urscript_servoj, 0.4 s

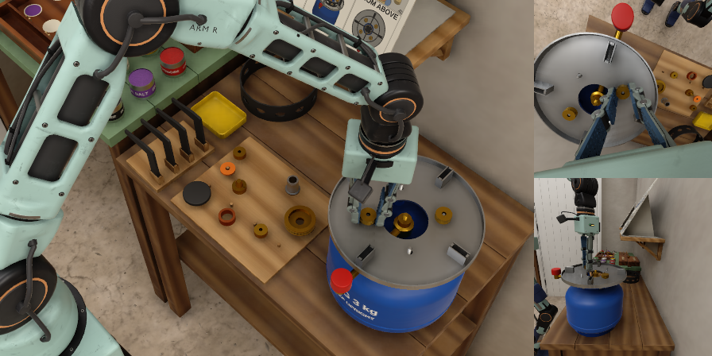R joints -1 36 -28 98 21 51 107, 512 -165 239, 0 1 -100, -62 79 1, 24. Torso joints 390. Camera -5 -518 1214, 38 43 -82, 73 -68 -2
servoj([-0.0237, 0.6336, -0.4812, 1.7178, 0.3683, 0.8843, 1.8599])
rq_move(211)
set_torso([0.390])

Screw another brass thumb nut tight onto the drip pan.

servoj([-0.1117, 0.6664, -0.6059, 1.7168, 0.4650, 0.9103, 2.3222])
rq_move(183)
